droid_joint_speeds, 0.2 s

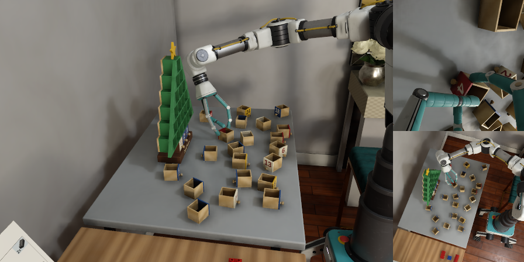R joints 80 38 -85 72 110 -91 -105, 587 -203 28, -37 34 -87, -64 58 50, 45, tips 0 30 179, 25 13 201, -25 13 201. Torso joints 327. Camera 515 976 653, 12 -88 -47, -99 -12 -5

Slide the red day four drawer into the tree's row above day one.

[0.00, 0.00, 0.00, 0.00, 0.00, 0.00, 0.00, 0.83, 0.000, 0.000, 0.000, 0.000, 0.000, 0.000, 0.000, 0.000, 0.000, 0.000]
